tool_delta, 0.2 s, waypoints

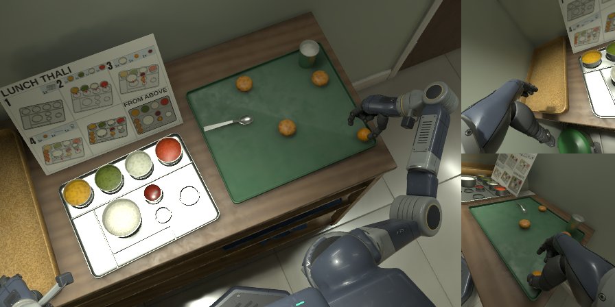R 366 1290 542, -25 92 -30, -78 -1 63, 31, tips 15 15 124, 15 79 125, 6 43 74, -10 41 66, -21 39 59. L -445 1169 83, 0 100 0, 80 0 -60, 96, tips 15 12 123, 21 -106 124, 4 -106 125, -13 -107 122, -28 -104 102. Base. Camera 1369, 0 94 34, 100 0 0

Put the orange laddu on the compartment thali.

R478487500500501503501t500500500i500500500m500500500r500500500l500500500 L500500500 B500500500
